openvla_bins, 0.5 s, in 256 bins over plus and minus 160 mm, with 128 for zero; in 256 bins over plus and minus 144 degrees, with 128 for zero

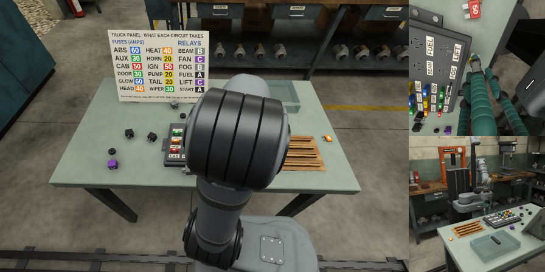R 83 112 655, -1 60 80, 85 43 -31, 37. Base. Head 2 54. Camera 646, 0 -59 -81

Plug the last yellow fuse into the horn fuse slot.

128 128 128 128 128 128 25 128 128 128 128 128
